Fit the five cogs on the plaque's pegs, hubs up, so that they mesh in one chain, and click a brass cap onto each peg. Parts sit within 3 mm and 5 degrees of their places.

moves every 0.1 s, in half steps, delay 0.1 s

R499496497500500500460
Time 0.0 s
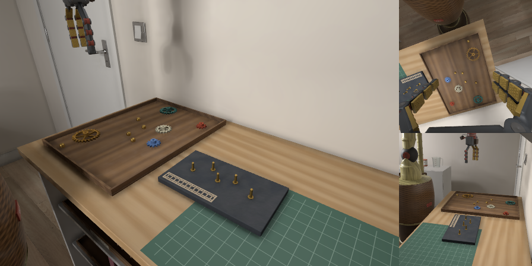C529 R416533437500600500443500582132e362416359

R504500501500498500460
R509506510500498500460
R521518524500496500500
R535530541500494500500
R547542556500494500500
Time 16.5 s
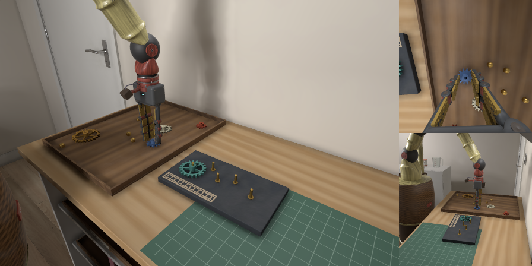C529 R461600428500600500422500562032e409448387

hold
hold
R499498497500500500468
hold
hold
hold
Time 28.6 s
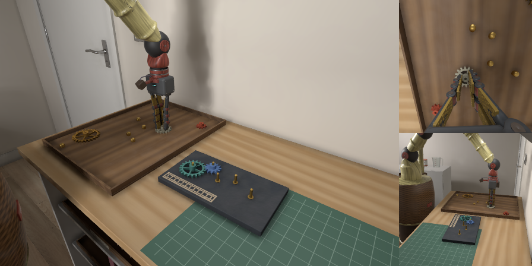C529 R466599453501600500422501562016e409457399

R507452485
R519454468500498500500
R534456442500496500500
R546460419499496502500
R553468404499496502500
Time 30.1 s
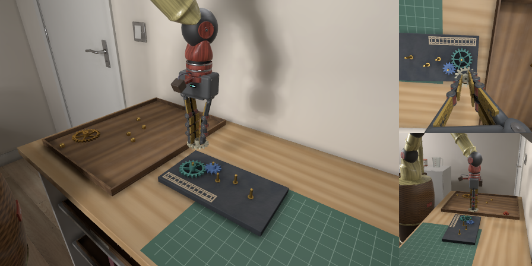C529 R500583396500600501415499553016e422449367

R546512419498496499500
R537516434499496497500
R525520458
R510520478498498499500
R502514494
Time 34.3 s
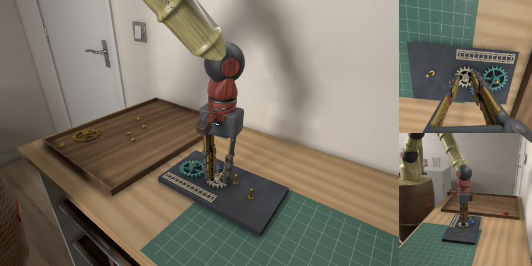C529 R511597376500600500413500549032e433459358

R497464503
R496458511
R493462527500502500500
R490468556500504500500
R486474580500504500500
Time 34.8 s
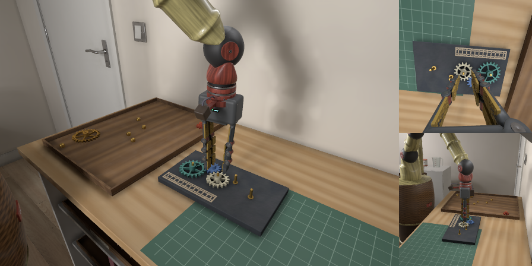C529 R510589381500600500414500550032e430455360

R482478597500504500500
R479482605500504500500
R479486607500504500500
R481488607500506500500
R481492607500506500500
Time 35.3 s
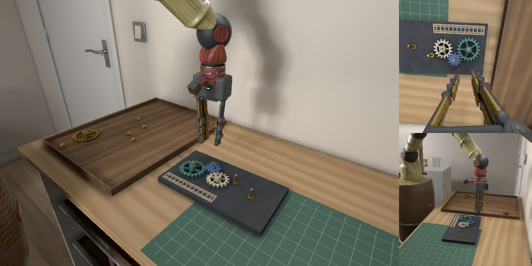C529 R506585408500600499416500554032e427456374

R481496607502506501500
R479500607502506501500
R481500607
R481504607501504498500
R482506604503506499500
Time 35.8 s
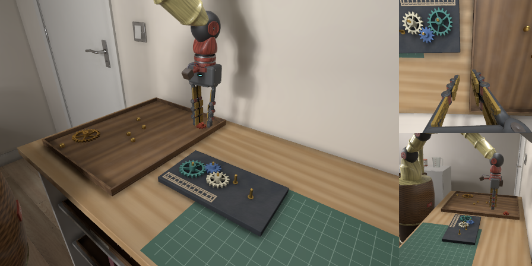C529 R502586436500600499418501558032e425463388

R483510595502506501500
R486514586502504501500
R487518570503504499500
R491520552503504499500
R495518528
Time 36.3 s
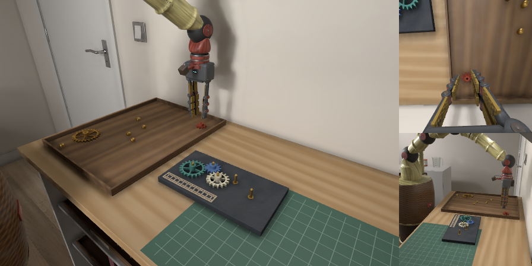C529 R499590458500600499421501561032e425472400

R496514511502502501500
R497506501
hold
hold
R505504497
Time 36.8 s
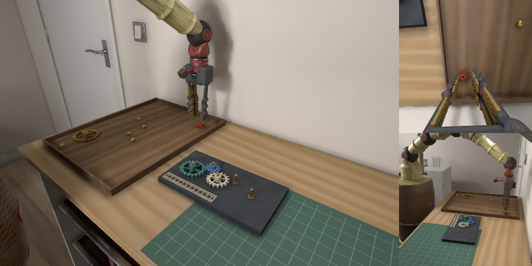C529 R498593460500600500422500562032e425474401

R513514498
R514524496
R511528498
R505524497501500498500
R499518497
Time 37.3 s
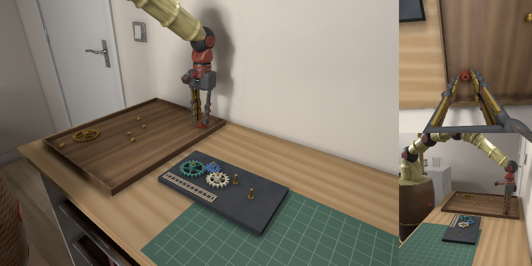C529 R501598460500600500422500562032e427479402

hold
hold
R499496496
hold
hold
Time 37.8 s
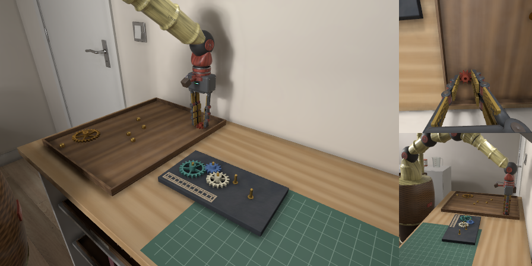C529 R501600460501600500422500562032e428480402

hold
R499496497500500500468
hold
hold
hold
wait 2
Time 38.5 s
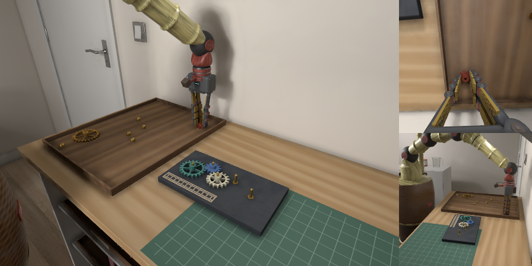C529 R501600460500600500422500562017e428480402

hold
hold
hold
hold
R499486497
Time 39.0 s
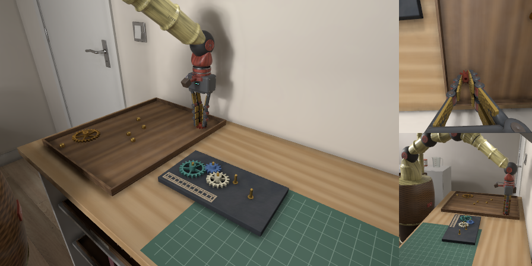C529 R501600460500600500422500562016e428480402

R499466497
R500452494
R501452484500498500500
R508458463
R517456436500496500500
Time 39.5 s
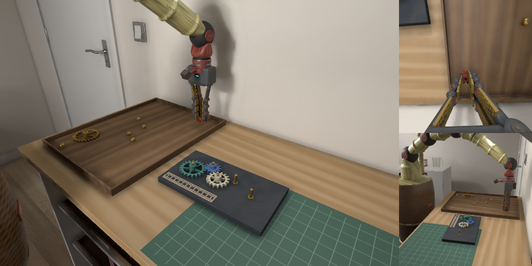C529 R502591457501600500421501561016e426474399

R524458411499494502500
R525464394499494502500
R527474389500494500500
R527482387500494500500
R527484387500494500500
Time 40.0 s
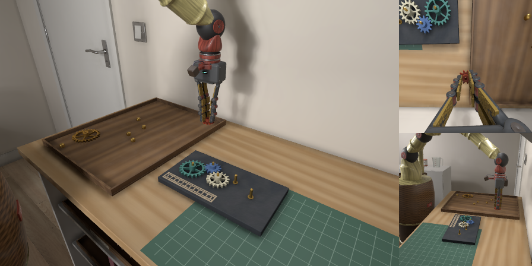C529 R508584434501600501418500557016e427465388

R528488385497494501500
R530492386498494499500
R528494387498492499500
R528498387500492500500
R528500387500494500500
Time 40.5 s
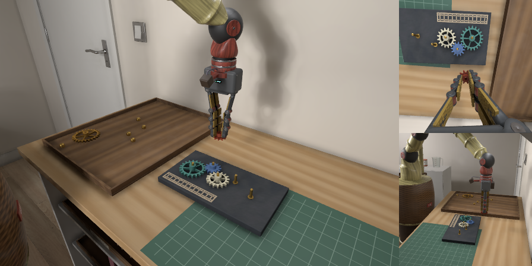C529 R515583405500600501415500552016e430459373

R526506391498494499500
R524508398498494499500
R521512412498496499500
R515516429498496499500
R510520453498496499500
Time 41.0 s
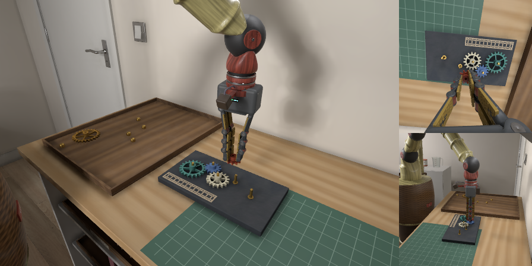C529 R522586377500600501412500548016e435460358

R504518476
R501512492
hold
R496498501
hold
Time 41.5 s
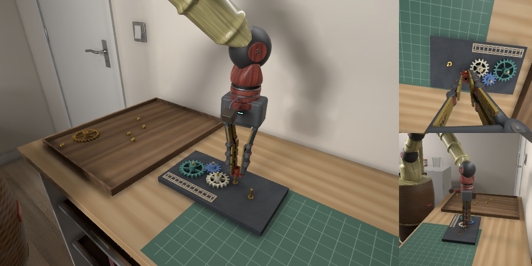C529 R523590374500600500412500547016e437462357

hold
R497496501
hold
R496496505
hold
R495496503
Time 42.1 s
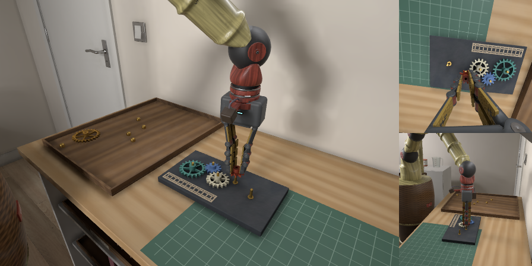C529 R523590375500600500412500547016e437462357

hold
hold
hold
R496498499500504500500
R496500499500508500500
R496504499
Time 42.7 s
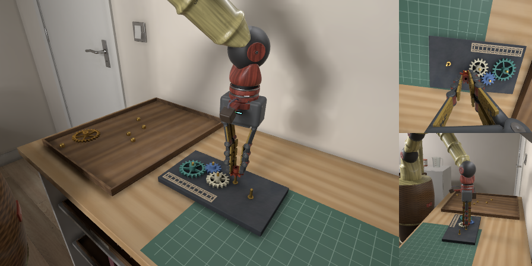C529 R523590374500600500413500549016e437462357

R496506499500504500500
R496508499
R497508501
R496510501
R496510501
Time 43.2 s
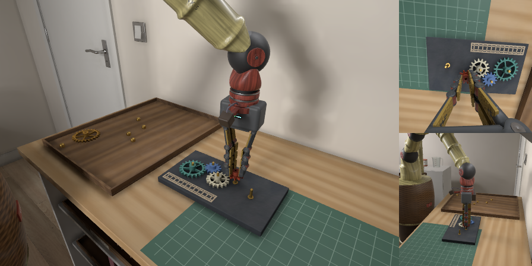C529 R523593374500600500414500551016e437464357

R496508501
R496508501
R496508501
R496510501
R496508501
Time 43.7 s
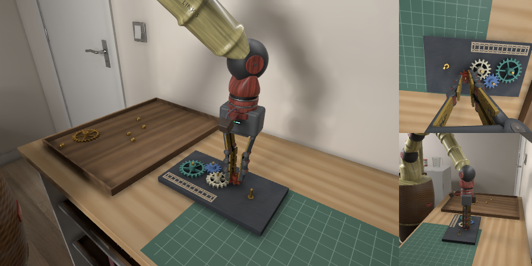C529 R523596374500600500414500551016e438465357

R496508501
R496504501
hold
hold
R496498501500500500516
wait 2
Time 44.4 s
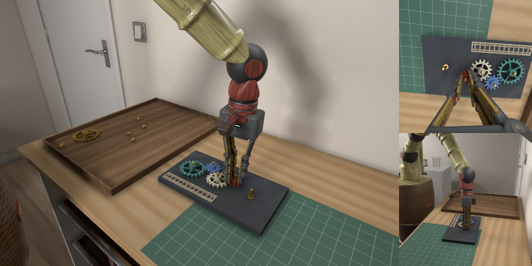C529 R523597374500600500414500551016e439466357

hold
hold
hold
hold
hold
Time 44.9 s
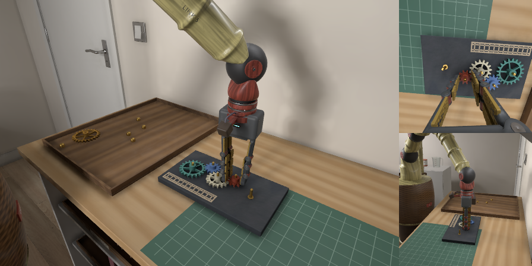C529 R522598374500600500414500551032e439466357

R498488499
R498470499
R492456504
R480456510
R459466522
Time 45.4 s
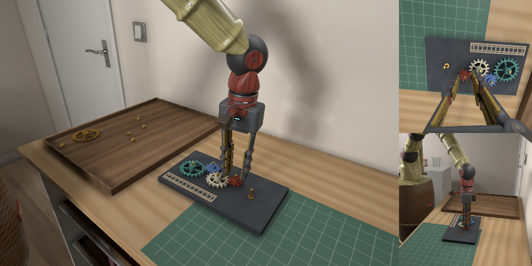C529 R521591375500600500414500551032e436462357

R434474533500502500500
R413476545
R399480550500502500500
R395482553500504500500
R394486553
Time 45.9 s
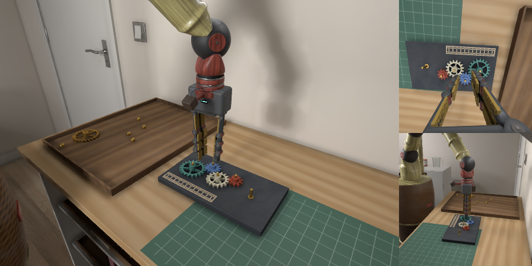C529 R500587386501600500415501553032e422449362

R395488553499502502500
R395492553499502502500
R395492555501504503500
R393494555501504503500
R396494553
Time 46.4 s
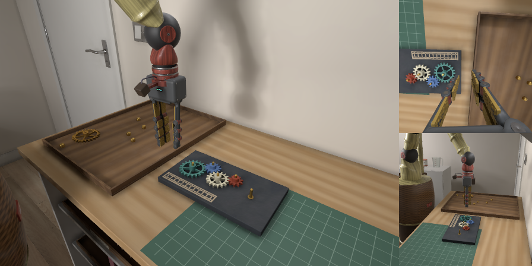C529 R476585399501600500416501555032e410441367

R394496553501502503500
R396496552501504503500
R396498552
R396498552499504502500
R395500553
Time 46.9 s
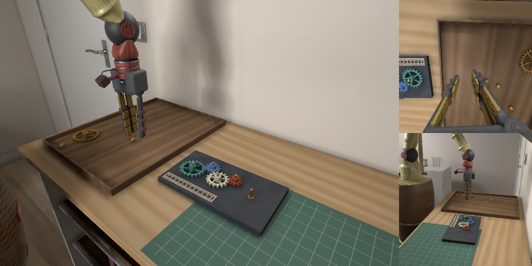C529 R446585415501600499418501557032e393435374

R395500553501504503500
R397502554
R396504552502504501500
R396506552
R399508550501502503500
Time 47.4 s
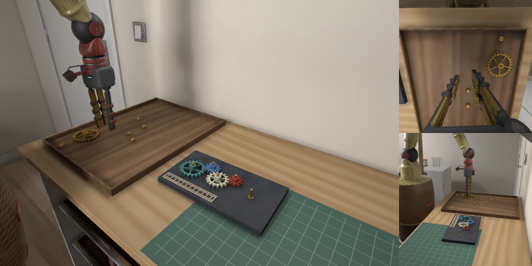C529 R422586428502600499420502560032e383433379

R404510548501502503500
R416514543501504503500
R429516535
R449516525
R468516514503502503500
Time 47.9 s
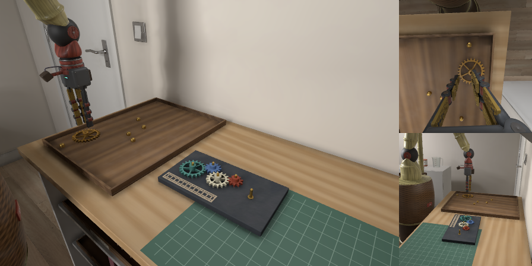C529 R401590439501600499421502561032e373434386

R485512508
hold
hold
R499496497500500500500
hold
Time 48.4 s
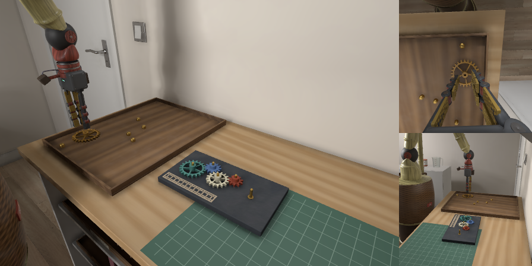C529 R398593441500600500422500562032e372436389

hold
R501506498
R503514497
R503524497
R501528498
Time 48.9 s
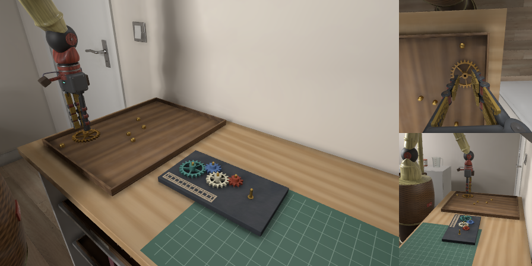C529 R398596441500600500422500562032e374437391

R499526497
R499516497
hold
hold
hold
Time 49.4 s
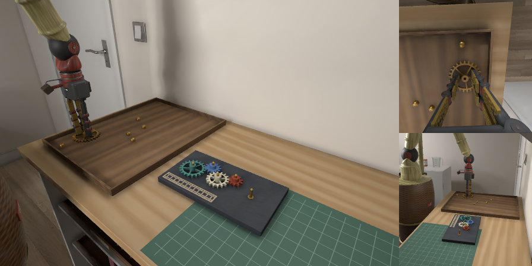C529 R398600441500600500422500562032e375440394

R501498498
R501498498500500500468
hold
hold
hold
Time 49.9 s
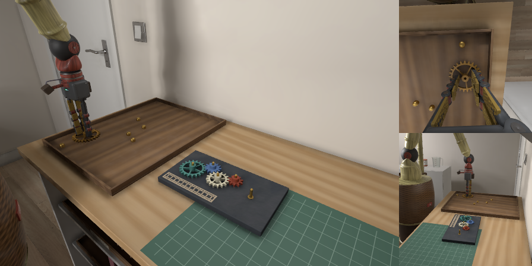C529 R398600441500600500422500562031e375440394

hold
hold
hold
hold
hold
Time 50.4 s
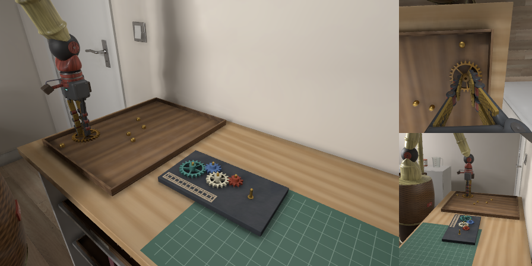C529 R398600441500600500422500562017e375440394

hold
R499494497
R499478497
R501460496
R511452491
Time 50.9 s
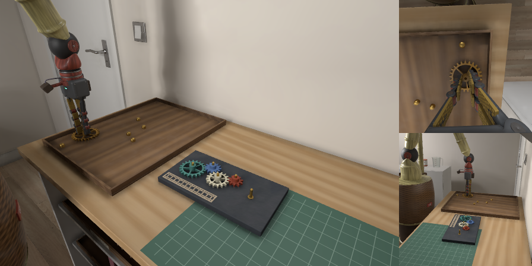C529 R398598441500600500422500562016e374439393

R525458483
R549464468
R572466455
R591470444
R599474438
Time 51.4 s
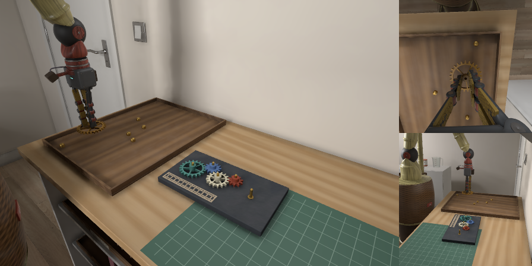C529 R412588432499600500422499562016e378433382

R601480437
R599482436
R599486436
R603486438
R603490438
